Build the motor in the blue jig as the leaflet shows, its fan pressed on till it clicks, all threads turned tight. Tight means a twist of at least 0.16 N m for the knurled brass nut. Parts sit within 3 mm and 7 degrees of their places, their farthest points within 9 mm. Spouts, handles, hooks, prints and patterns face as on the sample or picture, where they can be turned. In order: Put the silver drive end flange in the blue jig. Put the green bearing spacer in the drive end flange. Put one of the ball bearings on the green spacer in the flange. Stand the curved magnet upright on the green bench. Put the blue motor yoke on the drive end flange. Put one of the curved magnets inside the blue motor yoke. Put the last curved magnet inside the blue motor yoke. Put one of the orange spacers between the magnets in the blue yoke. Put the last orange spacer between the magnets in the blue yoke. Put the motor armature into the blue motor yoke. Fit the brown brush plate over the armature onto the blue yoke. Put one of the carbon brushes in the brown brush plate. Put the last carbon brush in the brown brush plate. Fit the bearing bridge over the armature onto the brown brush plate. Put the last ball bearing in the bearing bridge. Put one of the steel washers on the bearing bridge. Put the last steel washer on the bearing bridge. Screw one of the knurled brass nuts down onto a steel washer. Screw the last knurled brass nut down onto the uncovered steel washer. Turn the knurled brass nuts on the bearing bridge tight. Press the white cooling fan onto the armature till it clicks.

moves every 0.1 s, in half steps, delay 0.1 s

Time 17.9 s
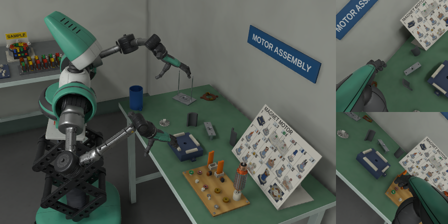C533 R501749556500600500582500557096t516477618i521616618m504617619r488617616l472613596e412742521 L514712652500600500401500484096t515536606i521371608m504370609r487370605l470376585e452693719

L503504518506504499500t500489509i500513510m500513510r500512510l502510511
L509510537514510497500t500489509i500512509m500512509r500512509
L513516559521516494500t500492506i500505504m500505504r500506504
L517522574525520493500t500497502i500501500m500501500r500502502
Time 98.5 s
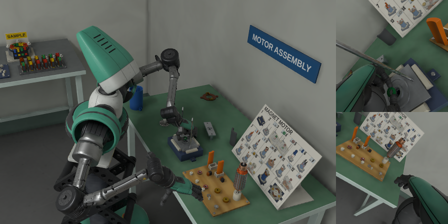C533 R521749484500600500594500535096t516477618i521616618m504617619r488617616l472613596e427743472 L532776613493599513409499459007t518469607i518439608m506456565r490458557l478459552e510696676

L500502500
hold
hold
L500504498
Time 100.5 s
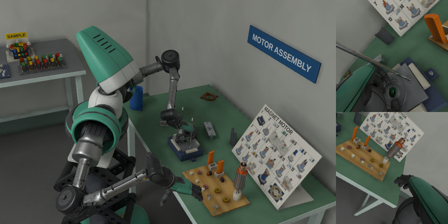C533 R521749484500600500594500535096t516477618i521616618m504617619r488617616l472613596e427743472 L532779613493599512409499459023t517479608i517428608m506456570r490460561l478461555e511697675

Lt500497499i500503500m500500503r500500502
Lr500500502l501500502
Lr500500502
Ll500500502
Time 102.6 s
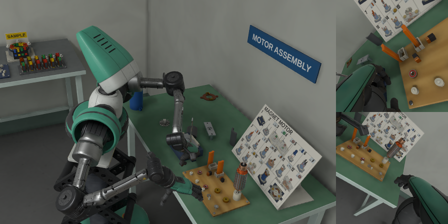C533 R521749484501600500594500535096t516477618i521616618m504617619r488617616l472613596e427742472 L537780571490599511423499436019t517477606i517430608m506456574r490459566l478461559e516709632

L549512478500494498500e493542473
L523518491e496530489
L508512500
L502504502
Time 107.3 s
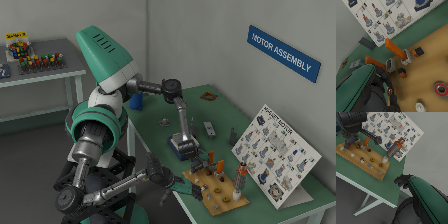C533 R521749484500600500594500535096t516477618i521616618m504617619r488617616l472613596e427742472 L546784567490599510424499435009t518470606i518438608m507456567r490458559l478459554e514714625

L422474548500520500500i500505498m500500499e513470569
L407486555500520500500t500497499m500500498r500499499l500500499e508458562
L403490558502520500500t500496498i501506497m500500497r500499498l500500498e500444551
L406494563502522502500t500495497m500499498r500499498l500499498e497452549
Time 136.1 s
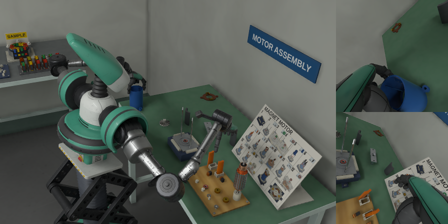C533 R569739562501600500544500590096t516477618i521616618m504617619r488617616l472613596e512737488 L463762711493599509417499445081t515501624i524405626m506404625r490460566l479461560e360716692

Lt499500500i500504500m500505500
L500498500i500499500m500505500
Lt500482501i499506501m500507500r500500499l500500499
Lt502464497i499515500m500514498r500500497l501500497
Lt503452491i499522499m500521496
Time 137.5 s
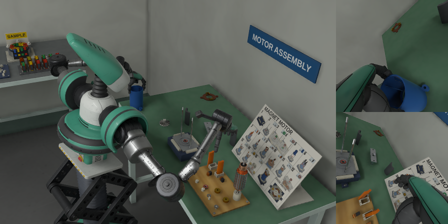C533 R569739562500600500544500590096t516477618i521616618m504617619r488617616l472613596e512737488 L463762711493599508417499445073t516496625i524408626m506408625r490459558l479460553e360716692

L521454470500502500500
L537444448t502455491r500499499l500499499
L550438431500502500500
L556438424500504500500
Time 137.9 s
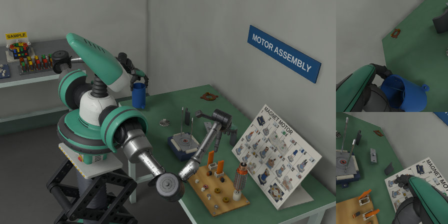C533 R569739562501600500544500590096t516477618i521616618m504617619r488617616l472613596e512737488 L468753704493599508416499445073t516496625i524408626m506408625r490458557l478459551e364711694

L556440422500504500500r499499499
L556440422500504500500
L554440420
L554440420500504500500e577432495
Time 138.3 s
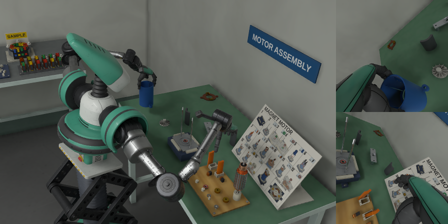C533 R569739562501600500544500590096t516477618i521616618m504617619r488617616l472613596e512737488 L480740687493599509415499448073t516496625i524408626m506408625r490457556l478458551e379698698

L556440422500504498500e575432487
L556438422500504498500e573434480
L554438422
L554440422500504500500
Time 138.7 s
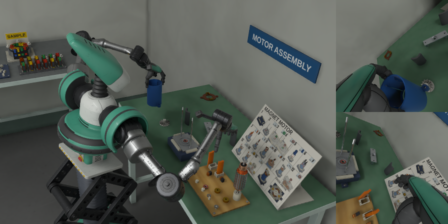C533 R569739562501600500544500590096t516477618i521616618m504617619r488617616l472613596e512736488 L492728670494599509413499450073t516496625i524408626m506408625r489457556l478458551e396683695

L554440422
L554440422500504498500
L554440422500504498500e568456450
L554440422500504498500e567458444
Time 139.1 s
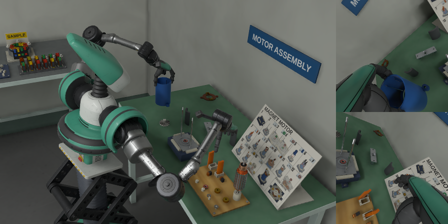C533 R569739562500600500544500590096t516477618i521616618m504617619r488617616l472613596e512737488 L504716653494599509412499452073t516496625i524408626m506408625r489457556l478458551e412673687

L554440422500504500500e566466442
L554440422500504500500t501455491e563470439
L554440422500504498500e560474433
L554440422500504498500e557478428
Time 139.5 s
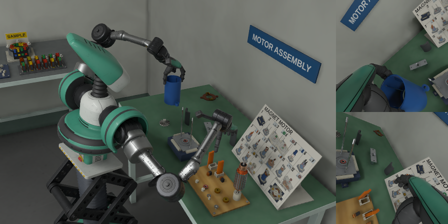C533 R569739562501600500544500590096t516477618i521616618m504617619r488617616l472613596e512736488 L515704636494599510411499455073t516496625i524408626m506408625r489457556l478458551e427665674

L554440422
L556446420500504498500
L557456418500504498500
L546490434500504498500
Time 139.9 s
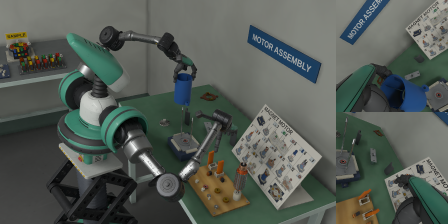C533 R569739562500600500544500590096t516477618i521616618m504617619r488617616l472613596e512737488 L527693619494599510410498457073t515496625i524408626m506408625r489457556l478458551e439662657

L525538462500504498500
L508558490
L501548504
L499524504
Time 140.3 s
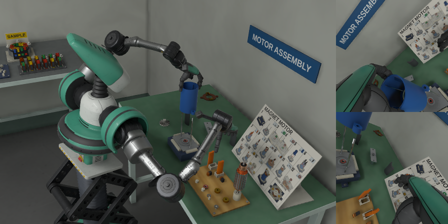C533 R569739562500600500544500590096t516477618i521616618m504617619r488617616l472613596e512737488 L533701611494599510409499459073t515496625i524408626m506408625r489457556l478458551e446664650

L498508500
hold
L498494498
hold
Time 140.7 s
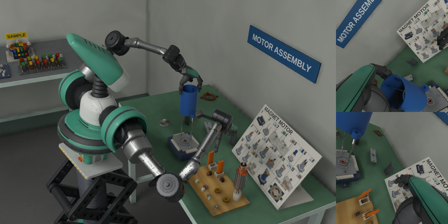C533 R569739562500600500544500590096t516477618i521616618m504617619r488617616l472613596e512737488 L533704611495599510409499459073t515496625i524408626m506408625r489457556l478458551e447665651

hold
hold
L498494500
L498492500
hold
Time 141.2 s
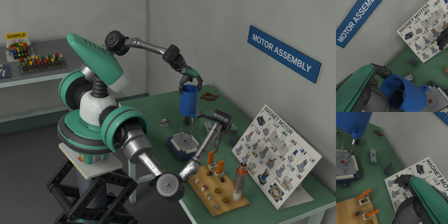C533 R569739562500600500544500590096t516477618i521616618m504617619r488617616l472613596e512737488 L533703611495599510409499459073t515496625i524408626m506408625r489457556l478458551e447665651

hold
L498496500
hold
L498500502498502500500
L496506503
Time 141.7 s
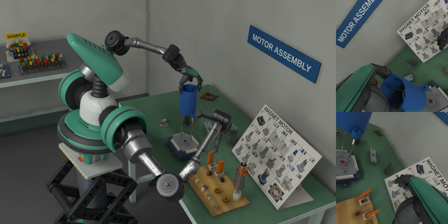C533 R569739562500600500544500590096t516477618i521616618m504617619r488617616l472613596e512737488 L532703612495599509409499459073t515496625i524408626m506408625r489457556l478458551e446665652

L496512503
L498512502500502498500
L500512502e505512515
L498512500e509516515
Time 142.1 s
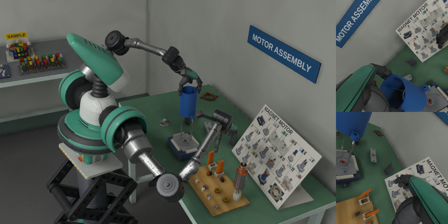C533 R569739562500600500544500590096t516477618i521616618m504617619r488617616l472613596e512737488 L532707612495600509408499461073t515496625i524408626m506408625r489457556l478458551e446666654

L498508500
L500504500
hold
hold
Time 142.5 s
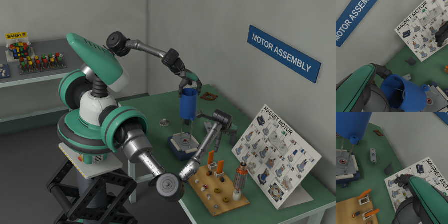C533 R569739562500600500544500590096t516477618i521616618m504617619r488617616l472613596e512737488 L532709612495600508408499461073t515496625i524408626m506408625r489457556l478458551e448668656

hold
L498506500
L498520500
L498538500
L500552500
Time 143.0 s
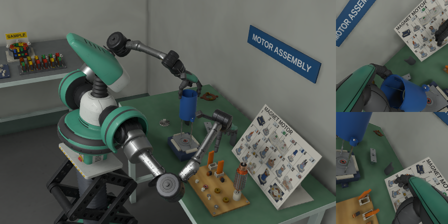C533 R569739562500600500544500590096t516477618i521616618m504617619r488617616l472613596e512737488 L532712612495600508408499461073t515496625i524408626m506408625r489457556l478458551e448669656

L500562500t503456491
L500564500
L498566500
L498566500500500500500e515528513
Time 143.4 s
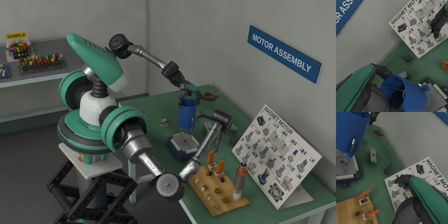C533 R569739562500600500544500590096t516477618i521616618m504617619r488617616l472613596e512737488 L533725612495600508408499461073t515496625i524408626m506408625r489457556l478458551e450672659

L500564500e521538514
L500564500e524548518
L498560498e522550518
L498554500e518546517
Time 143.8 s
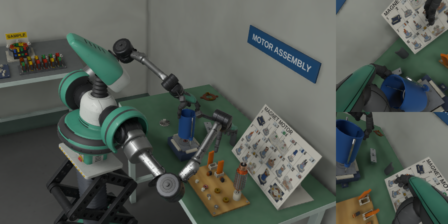C533 R569739562500600500544500590096t516477618i521616618m504617619r488617616l472613596e512737488 L532740612495600508408498461073t516496624i524408626m506408625r489457556l478458551e454680662

L498538500e512536512
L500522500e508526509
L500512498e507520505
L498508498e504510501
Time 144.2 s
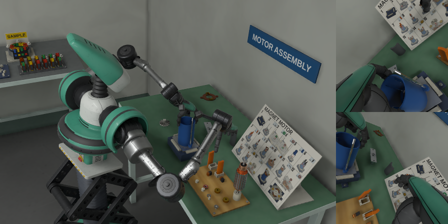C533 R569739562500600500544500590096t516477618i521616618m504617619r488617616l472613596e512737488 L532750612495600508408498461073t516496624i524408626m506409625r489457556l478458551e457689665

Le502500498
hold
hold
hold
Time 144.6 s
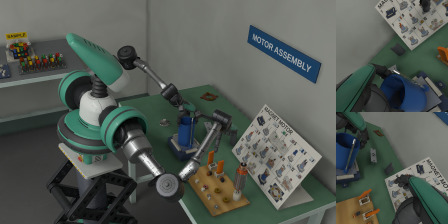C533 R569739562500600500544500590096t516477618i521616618m504617619r488617616l472613596e512737488 L532750612495600508408499461073t516497624i524408626m506409625r489457556l478458551e458689665

L498506500t502466496i499517500m500516498
L498502500t500488500i500506500m500506500
Lt500501500i500499500m500499500
Lt500501500i500499500m500499500
Lt500501500i500498500m500499500
Lt500501500i500498500m500498500
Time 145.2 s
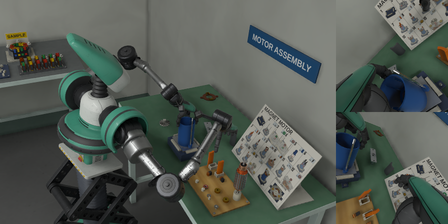C533 R569739562500600500544500590096t516477618i521616618m504617619r488617616l472613596e512737488 L532750612495600508408499461078t516499624i524406625m506407625r489457556l478458551e458689665

Lt500505499i500495500m500495500r500501501l500501501
L500498500t500508500i499495501m500492500r501503503
Lt500506500i500495500m500495500r500502506l501502505
Lt500501501i500499500m500499500r500501505l501501503
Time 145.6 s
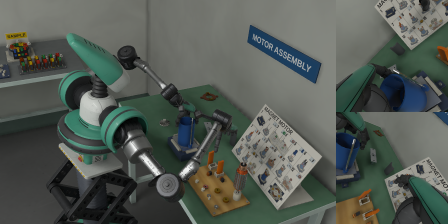C533 R569739562501600500544500590096t516477618i521616618m504617619r488617616l472613596e512737488 L532750612495600508408499461092t515506624i524399626m506400625r490460558l478459552e458689665

Lm500502500l501501505
Li500498498r500500502l501500504
Li500496498r500500502l500500504
Rt500501500i500499501r500498501 Lt500499500i500496497r500500502l500500502
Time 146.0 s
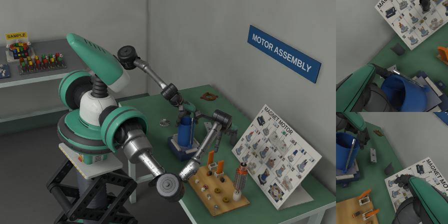C533 R569739562500600500544500590096t516477618i521616618m504617619r488617616l472613596e512737488 L532750612495600508408499461089t515505625i524402627m506401625r490460563l479461558e458689665

Rt500504502i501496503m501497502r499481503l500494504 Li500496496r500500502
Rt500508504i502492505m501493504r500442493l503461511 Li500501498r500500502
Rt500510505i502492505m502491505r502429463l506433491 Li500502500
Rt500507503i501494503m501493504r503452452l506438461 Li500502502
